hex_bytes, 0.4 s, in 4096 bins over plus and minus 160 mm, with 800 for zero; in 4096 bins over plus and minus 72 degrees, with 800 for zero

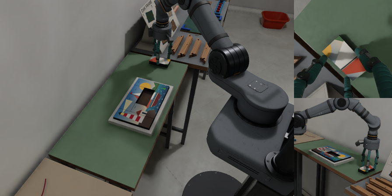R 73 721 1035, 0 100 0, -36 0 -93, 77. Base. Camera 756, 0 71 70, 100 1 0

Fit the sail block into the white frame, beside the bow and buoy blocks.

817A125C58017FA6B36FC800800800
